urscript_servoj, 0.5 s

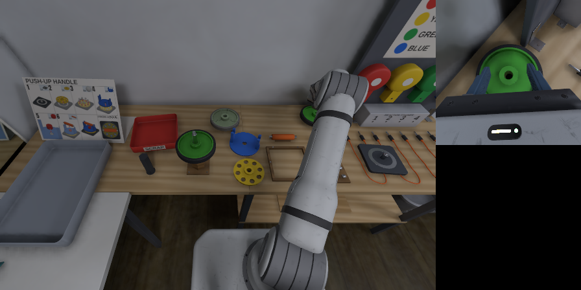R joints 25 60 66 -41 22 -123, 779 -391 88, 43 -46 -78, -74 -68 0, 66. Torso joints 517. Base. Camera 0 149 742, 63 0 -78, -1 -100 0
servoj([0.4306, 1.0544, 1.1523, -0.7183, 0.3811, -2.1434])
rq_move(101)
set_torso([0.517])
set_base([0.000, 0.000, 0.0000])

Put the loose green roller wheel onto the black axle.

servoj([0.4331, 1.0780, 1.1414, -0.7479, 0.3680, -2.1136])
set_base([0.000, 0.000, -0.0001])
